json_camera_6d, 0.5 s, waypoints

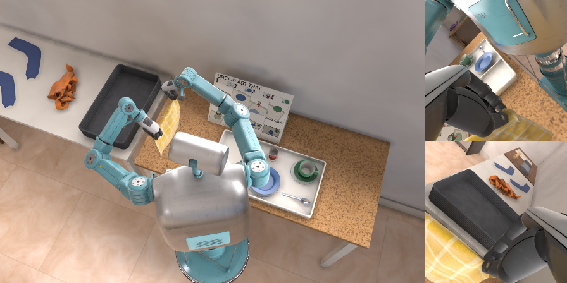R -205 -219 1876, 4 46 89, -93 -31 21, 0, tips 14 33 124, 18 43 123, 4 44 124. L -281 -24 1821, 5 46 89, -93 -31 21, 0, tips 16 -42 123, 20 -56 126, 4 -50 124. Base. Camera 1847, -4 -45 -89
{"right": {"position": [-0.205, -0.219, 1.876], "rotation": [-0.371, 0.832, -0.412, -0.928, -0.311, 0.208], "gripper": 0.000, "thumb": [0.014, 0.033, 0.124], "index": [0.018, 0.043, 0.123], "middle": [0.004, 0.044, 0.124]}, "left": {"position": [-0.281, -0.024, 1.821], "rotation": [-0.370, 0.831, -0.415, -0.928, -0.309, 0.209], "gripper": 0.000, "thumb": [0.016, -0.042, 0.123], "index": [0.020, -0.056, 0.126], "middle": [0.004, -0.050, 0.124]}, "base": [0.000, 0.000, 0.000]}

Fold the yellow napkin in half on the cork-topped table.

{"right": {"position": [-0.163, -0.188, 1.914], "rotation": [-0.373, 0.833, -0.408, -0.927, -0.316, 0.203], "gripper": 0.001, "thumb": [0.017, 0.052, 0.118], "index": [0.020, 0.035, 0.119], "middle": [0.004, 0.041, 0.122]}, "left": {"position": [-0.249, 0.007, 1.859], "rotation": [-0.371, 0.831, -0.415, -0.927, -0.308, 0.212], "gripper": 0.000, "thumb": [0.017, -0.054, 0.117], "index": [0.020, -0.042, 0.121], "middle": [0.005, -0.047, 0.122]}, "base": [0.000, 0.000, 0.000]}
